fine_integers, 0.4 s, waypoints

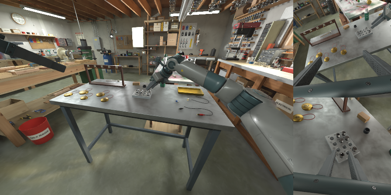R 798 37 94, 47 50 -73, 75 -67 2, 38. L 474 389 306, 83 -13 -55, -27 -95 -18, 128. Camera 146 9 360, 88 7 -47, 8 -100 0
79806,3723,9355,-24439,-11074,-9821,3784,47446,38870,30603,-26905,5064,-14810,12800

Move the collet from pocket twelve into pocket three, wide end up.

80799,4428,7738,-24477,-10726,-9774,3784,47439,38835,30615,-26891,5076,-14822,12800
